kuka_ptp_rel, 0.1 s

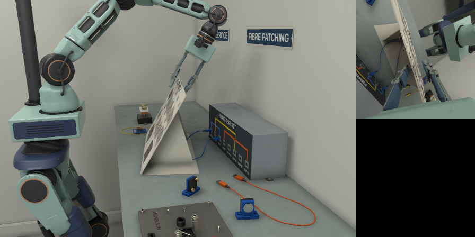R joints -18 40 -39 77 18 100 76, 460 -42 261, -49 7 -87, -86 13 50, 45. Torso joints 406. Base. Camera 226 -1198 460, 19 95 -27, 98 -20 -1

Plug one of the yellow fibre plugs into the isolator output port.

PTP_REL {A1 0.03, A2 -0.05, A3 -0.02, A4 0.07, A5 -0.01, A6 -0.05, A7 -0.06}
GRIP(5.1)
